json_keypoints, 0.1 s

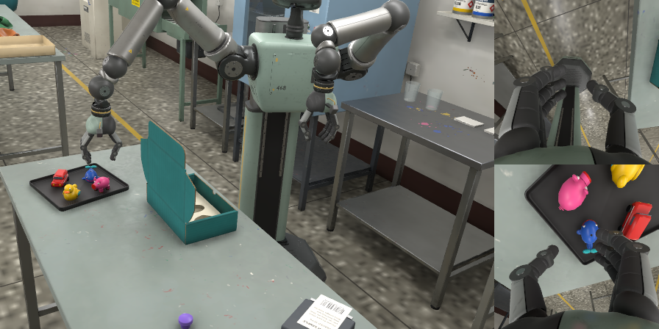R 270 -697 90, -1 -5 -100, 6 -100 5, 58, tips 0 -39 145, 23 37 147, 0 37 147, -23 37 147. L 481 -41 238, 0 0 -100, 0 -100 0, 32, tips 0 25 145, 23 -24 147, 0 -24 147, -23 -24 147. Base. Camera 1841 -618 805, -87 23 -42, 22 97 8
{"right": {"points": [271.3, -690.3, 210.2, 268.0, -657.8, 88.2, 272.6, -735.9, 92.4], "thumb": [0.0, -38.6, 144.9], "index": [23.0, 37.4, 147.0], "middle": [0.0, 37.5, 147.0], "ring": [-23.0, 37.5, 147.0]}, "left": {"points": [481.7, -41.1, 357.6, 481.4, -66.6, 237.6, 481.4, -15.0, 237.7], "thumb": [0.0, 25.4, 144.9], "index": [23.0, -23.9, 146.7], "middle": [0.0, -23.9, 146.7], "ring": [-23.0, -23.9, 146.7]}, "base": [0.0, 0.0, 0.000]}

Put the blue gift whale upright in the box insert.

{"right": {"points": [271.3, -690.4, 210.2, 268.0, -657.8, 88.2, 272.5, -736.0, 92.5], "thumb": [0.0, -19.3, 145.9], "index": [23.0, 56.3, 146.0], "middle": [0.0, 56.4, 146.1], "ring": [-23.0, 56.4, 146.0]}, "left": {"points": [481.7, -41.0, 357.6, 481.5, -66.6, 237.6, 481.5, -15.2, 237.6], "thumb": [0.0, 25.3, 145.0], "index": [23.0, -23.8, 146.7], "middle": [0.0, -23.8, 146.7], "ring": [-23.0, -23.8, 146.7]}, "base": [0.1, 0.0, 0.000]}
